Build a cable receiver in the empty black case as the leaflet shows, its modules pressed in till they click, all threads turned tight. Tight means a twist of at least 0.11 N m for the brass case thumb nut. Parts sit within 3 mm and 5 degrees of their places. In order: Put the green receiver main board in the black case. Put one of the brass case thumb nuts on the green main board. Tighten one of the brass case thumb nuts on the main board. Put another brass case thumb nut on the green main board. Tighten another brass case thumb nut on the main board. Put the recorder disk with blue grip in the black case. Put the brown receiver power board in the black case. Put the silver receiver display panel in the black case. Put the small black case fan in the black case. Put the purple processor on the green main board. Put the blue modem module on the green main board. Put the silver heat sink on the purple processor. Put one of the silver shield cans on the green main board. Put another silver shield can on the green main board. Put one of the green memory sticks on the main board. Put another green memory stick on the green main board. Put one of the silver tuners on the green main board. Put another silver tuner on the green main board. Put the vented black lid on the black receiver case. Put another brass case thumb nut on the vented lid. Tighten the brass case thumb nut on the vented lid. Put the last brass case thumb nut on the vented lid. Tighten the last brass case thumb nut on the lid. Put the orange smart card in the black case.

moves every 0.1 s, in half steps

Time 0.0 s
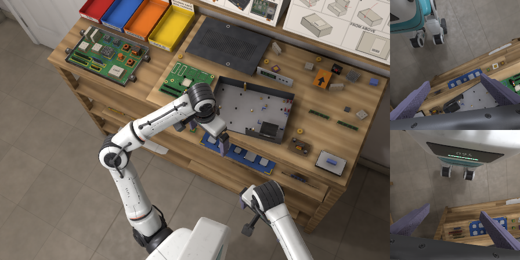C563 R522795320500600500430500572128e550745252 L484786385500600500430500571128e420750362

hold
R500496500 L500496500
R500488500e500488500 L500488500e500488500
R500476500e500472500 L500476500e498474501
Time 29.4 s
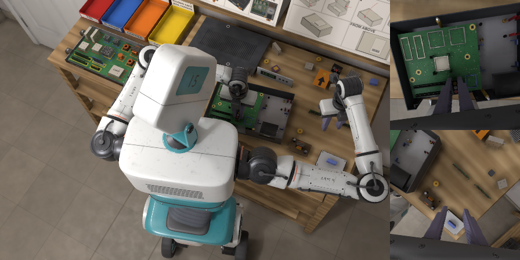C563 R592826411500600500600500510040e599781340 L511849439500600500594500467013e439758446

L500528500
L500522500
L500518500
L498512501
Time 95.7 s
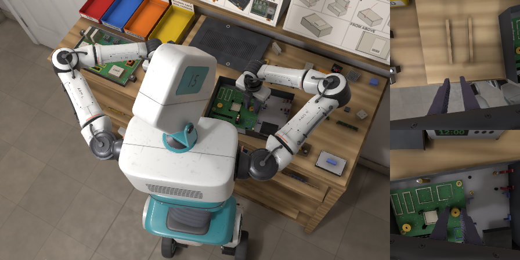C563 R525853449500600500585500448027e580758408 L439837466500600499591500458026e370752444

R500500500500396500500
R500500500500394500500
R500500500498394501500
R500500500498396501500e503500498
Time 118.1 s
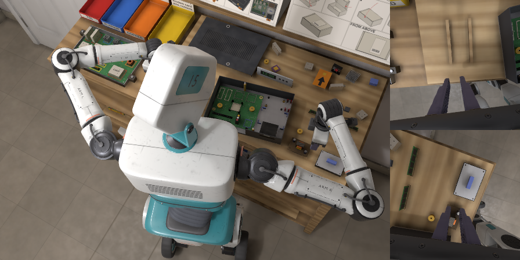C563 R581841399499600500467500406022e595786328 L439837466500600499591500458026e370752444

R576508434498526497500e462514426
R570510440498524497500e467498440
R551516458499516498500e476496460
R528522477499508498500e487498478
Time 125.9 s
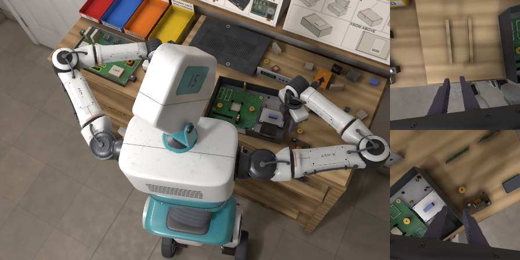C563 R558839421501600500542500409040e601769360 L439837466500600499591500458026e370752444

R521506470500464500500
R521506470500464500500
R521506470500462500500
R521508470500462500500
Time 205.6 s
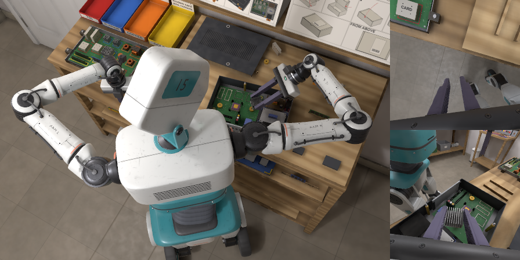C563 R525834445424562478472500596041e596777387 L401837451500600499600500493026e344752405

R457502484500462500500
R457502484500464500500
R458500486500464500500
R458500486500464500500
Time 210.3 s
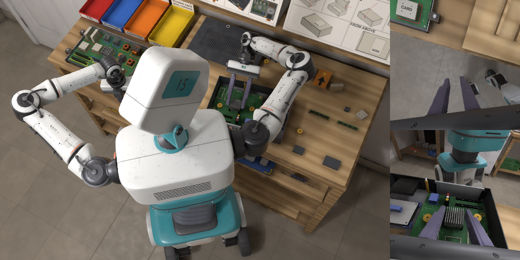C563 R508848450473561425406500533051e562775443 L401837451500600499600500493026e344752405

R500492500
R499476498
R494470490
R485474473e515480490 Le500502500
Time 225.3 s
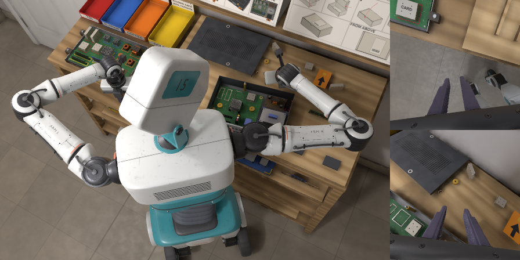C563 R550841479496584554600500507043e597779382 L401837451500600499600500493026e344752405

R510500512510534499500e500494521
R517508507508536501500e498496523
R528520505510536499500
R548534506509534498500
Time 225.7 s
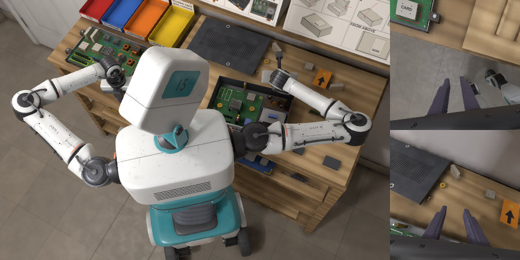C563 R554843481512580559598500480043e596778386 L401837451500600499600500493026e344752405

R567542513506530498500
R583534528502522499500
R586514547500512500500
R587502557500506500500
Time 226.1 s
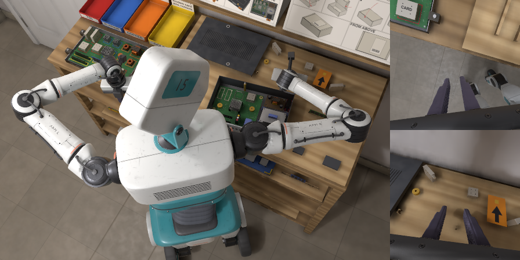C563 R571850487523578558593499464043e596777388 L401837451500600499600500493026e344752405

R584496560502504499500
R570496550502504499500
R553498536
R531498521
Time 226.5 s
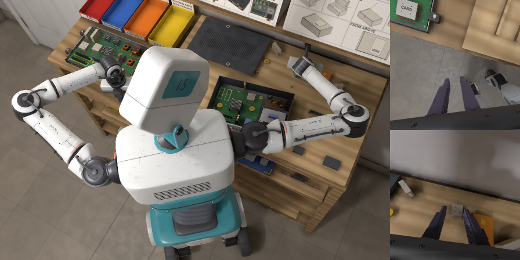C563 R587850498525578558592499461043e596776392 L401837451500600499600500493026e344752405

R512498508
hold
hold
R501512504
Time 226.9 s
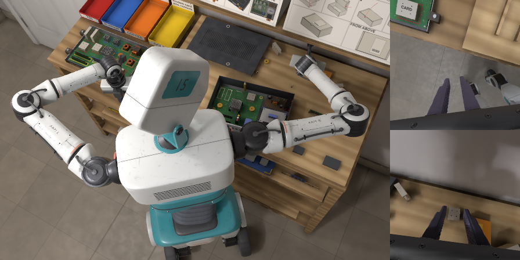C563 R589850499525578558592499461043e596776392 L401837451500600499600500493026e344752405

R504524510500502503500
R505528512
R504524510500500500500
R502514506
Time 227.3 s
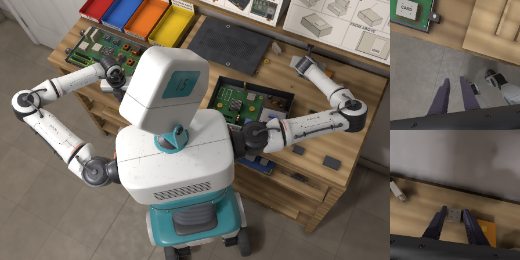C563 R590855502525578558592500461043e595775396 L401837451500600499600500493026e344752405

hold
hold
R499500498500500500460
R500500500500500500460
R500500500500500500460
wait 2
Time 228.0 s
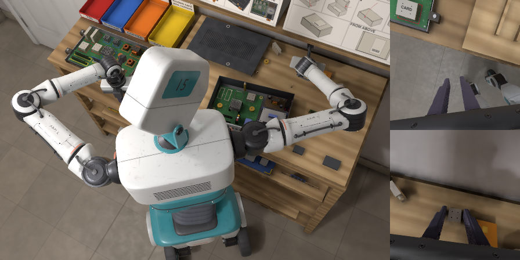C563 R590856502525578558592500461043e595775397 L401837451500600499600500493026e344752405

hold
hold
R500500500500500500467
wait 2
R499498498
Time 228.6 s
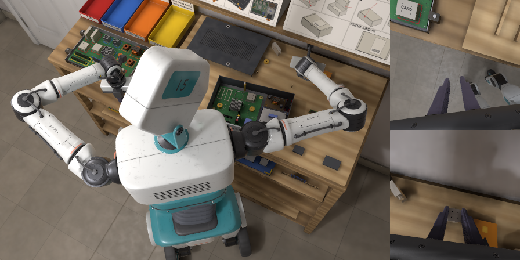C563 R589856502525578558592500461031e595775397 L401837451500600499600500493026e344752405

R491488492500504500500
R476478484500508500500
R451474468500512500500
R429474455500516500500
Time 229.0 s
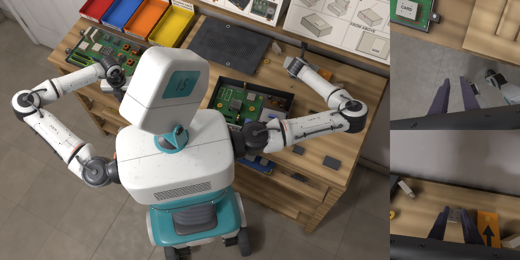C563 R582851496529578556589500454031e595775395 L401837451500600499600500493026e344752405

R422468453502518499500
R419462456503516497500
R419460459505514496500
R418460460505512496500
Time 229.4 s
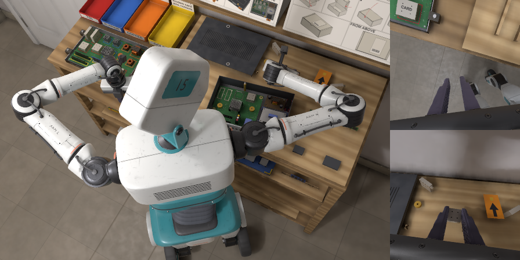C563 R564842486537575555583500444031e594774400 L401837451500600499600500493026e344752405

R413466461503510497500e477480568 Le500500500
R409476462502508499500e467474581
R407484467500506500500e452476592
R404496469e439480598
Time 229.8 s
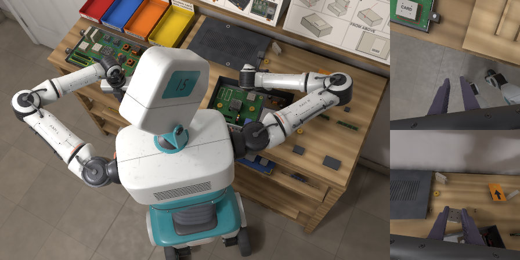C563 R543837479540574554580501440031e587769417 L401837451500600499600500493026e344752405

R403496471e427480598
R402496469497502500500
R403498471
R405502474498496501500
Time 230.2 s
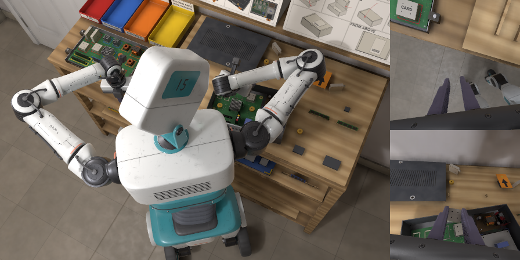C563 R521837472541574553579500439031e569766438 L401837451500600499600500493026e344752405

R430512481497484503500
R458524489495472504500e498502504
R483532496494466505500e527502479
R496532501495468504500
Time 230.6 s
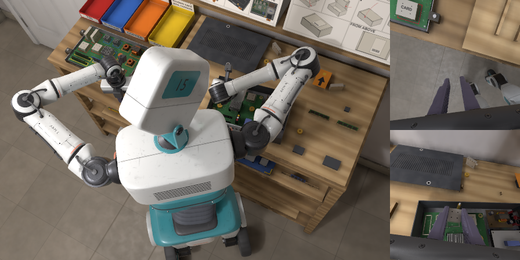C563 R513842470528577558590500457031e564768442 L401837451500600499600500493026e344752405

R500530500497476503500
R500528500498486501500
R500518500
hold
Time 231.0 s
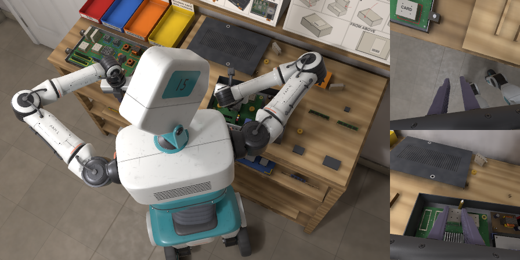C563 R513847470522578559594500465031e569770438 L401837451500600499600500493026e344752405

hold
hold
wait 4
R500512500500498500500
R502524499
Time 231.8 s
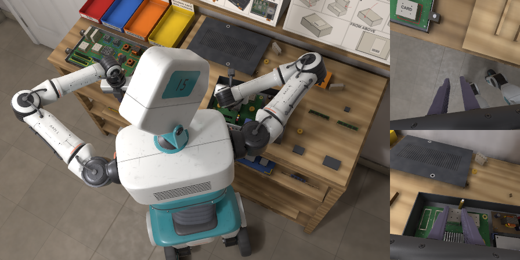C563 R513849470521578559594500466031e569771438 L401837451500600499600500493026e344752405

R502524499
R499518498
R499518498
R500518497
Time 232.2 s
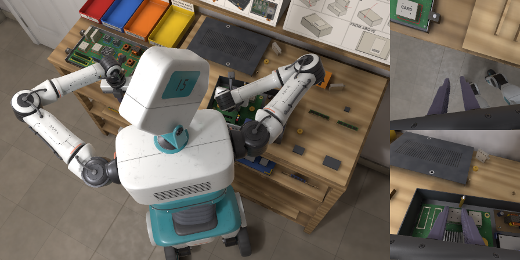C563 R513852470522577560594500466031e569773439 L401837450500600500600500493026e344752405

R502524496
R500532494
R500538494
R500540494
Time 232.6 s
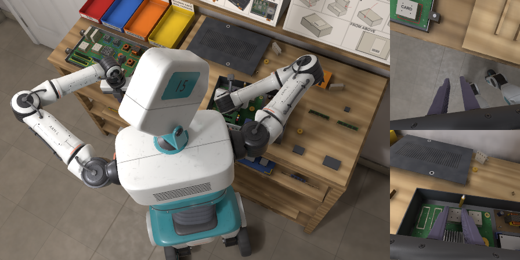C563 R513852469522575562594501466031e568774439 L401837450500600500600500493026e344752405

Re498506501
R500540494489498502500
hold
hold
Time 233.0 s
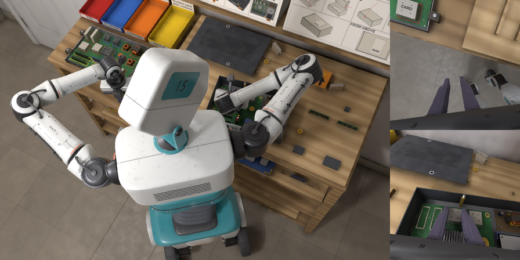C563 R513853469523575562594500466031e567774440 L401837450500600500600500493026e344752405

R500522497
R500510500
R500502500
R500496500
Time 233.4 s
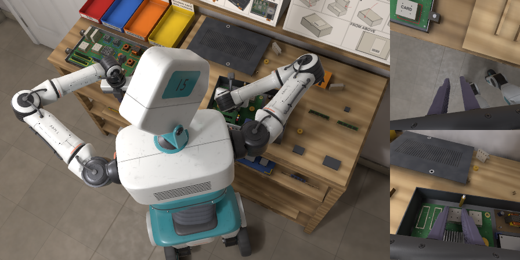C563 R513853469522577560594500466031e568773439 L401837451500600499600500493026e344752405

hold
hold
R500494500498500501510
R500494500498500501509
hold
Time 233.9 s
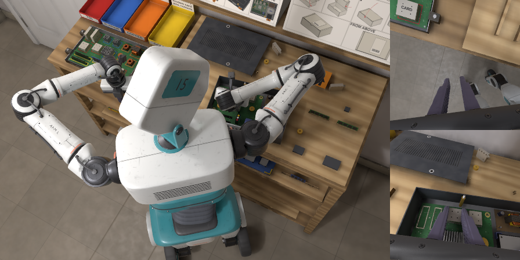C563 R513853469521578559594500466031e569773439 L401837451500600499600500493026e344752405

hold
hold
hold
hold
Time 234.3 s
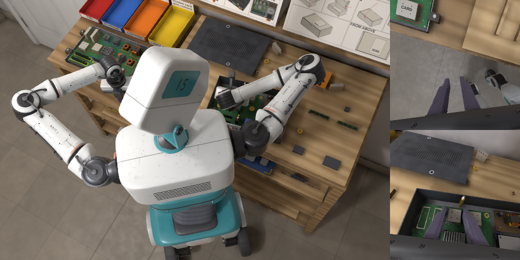C563 R513852470521578559594500466040e569773438 L401837451500600499600500493026e344752405

R500490500
R500474500
R499462498496498501500
R499454498489494502474
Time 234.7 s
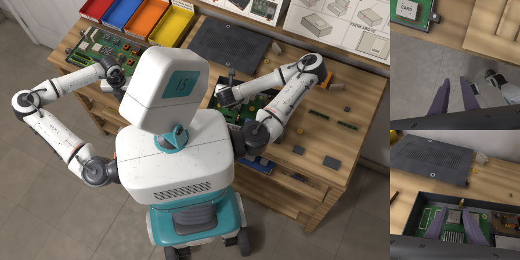C563 R513846470520579558594500467040e571770437 L401837451500600499600500493026e344752405

R499456496483486504500e537466460
R498464494481478506500e546472449
R511480491481472506500
R531494487484470503500
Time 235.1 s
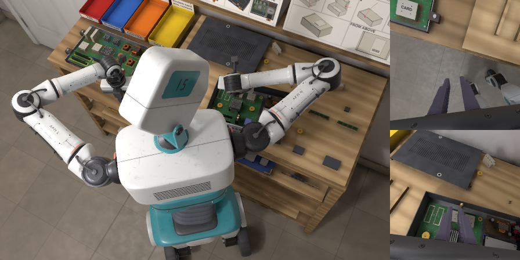C563 R514839468509587549598500482014e581765425 L401837451500600499600500493026e344752405

R558500479486468502500
R577500473486466499500
R587500469486466499500
R590500469486468499500
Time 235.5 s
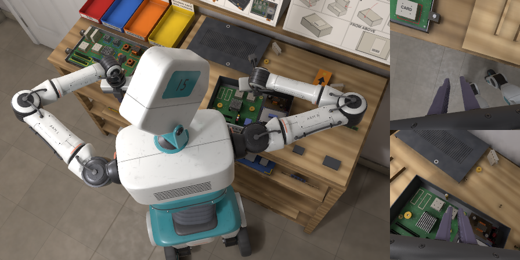C563 R530838463497592540600500507014e595774396 L401837451500600499600500493026e344752405

R590500469486468496500
R592498468486466496500e499544408
R593498467485466495500
R590500467486466493500
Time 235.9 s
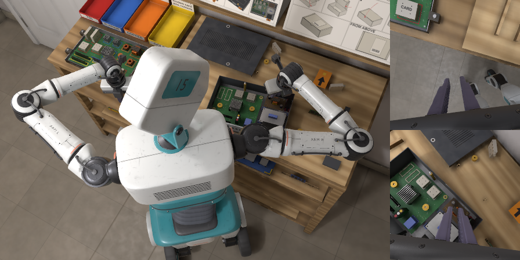C563 R550838456490595528595501531014e596784373 L401837451500600499600500493026e344752405

R592500468488466492500
R593500467488466492500e494508471
R590502469486468491500e497506481
R584502472488468489500e498502491
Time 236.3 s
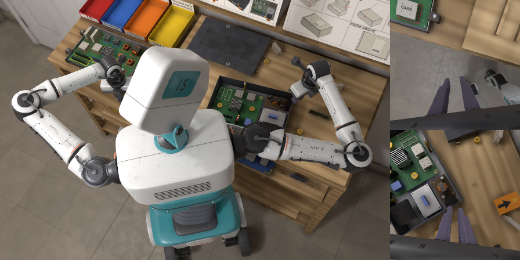C563 R570838448489598516584501554014e595786366 L401837451500600499600500493026e344752405

R571508475488466489500
R560514480489466491500
R548520485491466489500
R541522486492466488500
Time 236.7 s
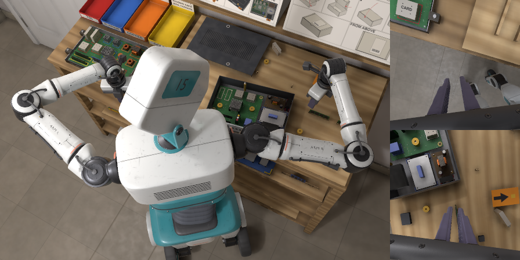C563 R584841444493600506567501574014e595784365 L401837451500600499600500493026e344752405

R536524487492468488500
R535524488494470490500
R525526492496478493500e500502503
R513528497498488494500
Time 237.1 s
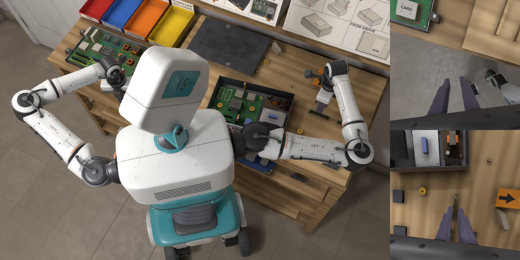C563 R591846441499600500549500587014e595783366 L401837451500600499600500493026e344752405

R504518499
hold
R500500500
hold
R500502500
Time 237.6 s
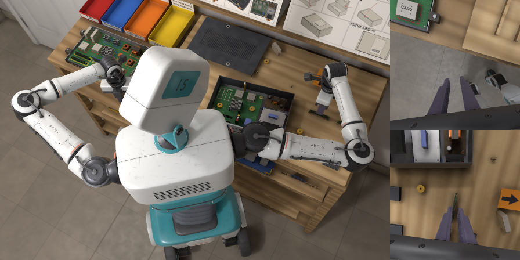C563 R592849441500600500548500588014e595783366 L401837451500600499600500493026e344752405

R499514498
R497528497501500502500
R497532497
R500528497
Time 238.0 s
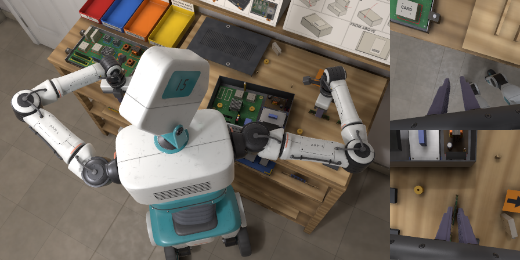C563 R591854440500600500548500588014e595783365 L401837451500600499600500493026e344752405

R500516500
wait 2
R500498500500500500486
hold
R500500500
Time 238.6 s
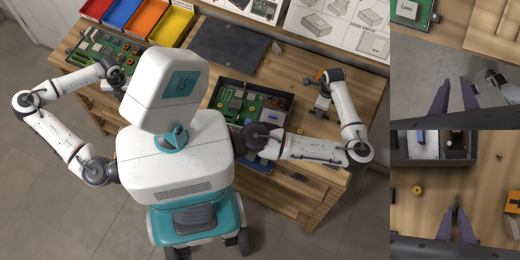C563 R591856440500600500548500588014e595783365 L401837451500600499600500493026e344752405

hold
hold
hold
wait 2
R500498500
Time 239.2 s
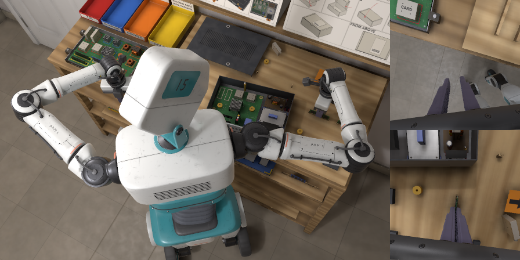C563 R591856440500600500548500588003e595783365 L401837451500600499600500493026e344752405

R500486500
R497472500e499508498
R487464501
R472456501
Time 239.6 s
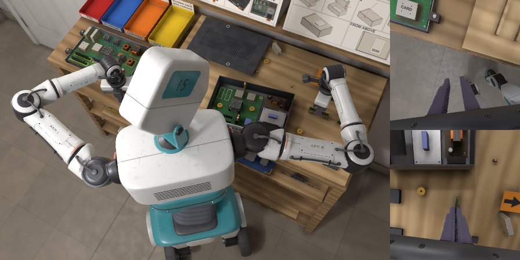C563 R589849440500600501548500588003e595783365 L401837451500600499600500493026e344752405

R449444502
R429438504498498501500
R410454504498496501500e505496533
R400476504498496501500e506494540
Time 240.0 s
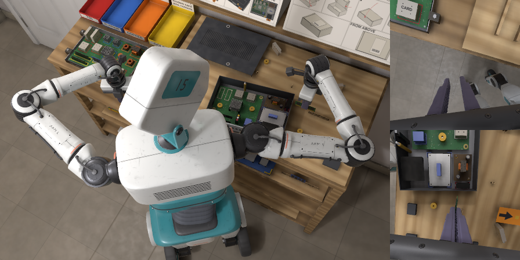C563 R572838441500600500546500589003e596782369 L401837451500600499600500493026e344752405

R395490504498494501500e507484547
R392496504498494501500e504482560
R392500504501494502500
R393500505501492502500
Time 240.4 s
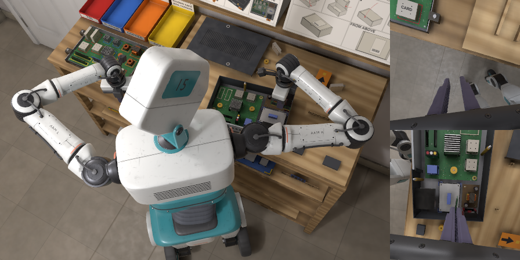C563 R548837442501600500542499591003e597778383 L401837451500600499600500493026e344752405

R392500504500492503500
R392500507500494503500
R392502507500494503500
R390502505500494503500
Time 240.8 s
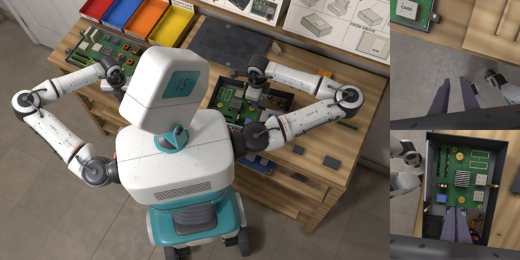C563 R524837443500600500537500593003e592770405 L401837451500600499600500493026e344752405

R393504505500494503500e446464608
R393510505500494503500e435466605
R397524507e424474598
R407536506e419492586
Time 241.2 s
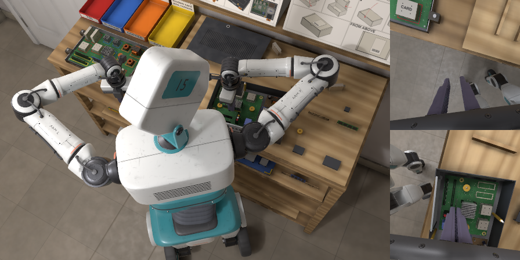C563 R502841444500600500534500594003e577763430 L401837451500600499600500493026e344752405

R435540504501500502500
R463534503
R486520502
hold
